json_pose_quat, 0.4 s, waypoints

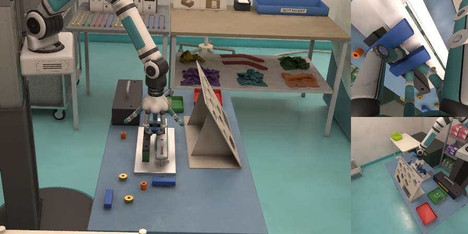R 463 -345 903, 0 0 -100, -16 -99 0, 34, tips 0 -25 147, 106 -35 135, 15 20 146, -14 20 147, -111 -36 131. Base. Camera 204 -1991 1802, 18 87 -45, 98 -18 4
{"arm": {"position": [0.463, -0.345, 0.903], "rotation": [0.002, -0.997, 0.081, 0.002], "gripper": 0.034, "thumb": [0.000, -0.025, 0.147], "index": [0.106, -0.035, 0.135], "middle": [0.015, 0.020, 0.146], "ring": [-0.014, 0.020, 0.147], "little": [-0.111, -0.036, 0.131]}, "base": [0.000, 0.000, 0.000]}

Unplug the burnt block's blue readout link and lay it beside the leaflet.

{"arm": {"position": [0.463, -0.344, 0.903], "gripper": 0.010, "thumb": [0.000, -0.019, 0.146], "index": [0.113, -0.037, 0.129], "middle": [0.010, 0.014, 0.146], "ring": [-0.011, 0.014, 0.147], "little": [-0.113, -0.037, 0.129]}}
